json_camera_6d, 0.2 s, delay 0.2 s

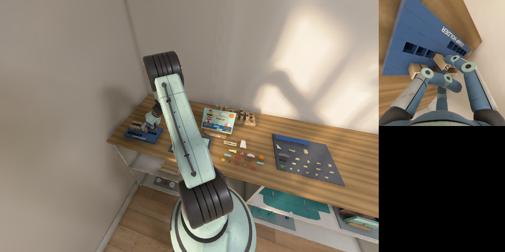R -280 13 912, -56 57 60, -81 -53 -26, 26, tips 0 28 102, 16 7 150, -15 9 150. Base. Head -73 46. Camera 728, 0 -70 -72
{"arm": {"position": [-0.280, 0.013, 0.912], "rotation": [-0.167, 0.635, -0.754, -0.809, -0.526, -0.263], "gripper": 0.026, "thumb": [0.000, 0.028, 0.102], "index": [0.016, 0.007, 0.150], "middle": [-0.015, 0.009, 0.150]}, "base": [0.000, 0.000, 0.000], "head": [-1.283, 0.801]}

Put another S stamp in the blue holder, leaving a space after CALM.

{"arm": {"position": [-0.279, 0.016, 0.914], "rotation": [-0.176, 0.634, -0.753, -0.807, -0.531, -0.259], "gripper": 0.012, "thumb": [0.000, 0.028, 0.102], "index": [0.011, 0.006, 0.149], "middle": [-0.011, 0.008, 0.149]}, "base": [0.000, 0.000, 0.000], "head": [-1.281, 0.800]}
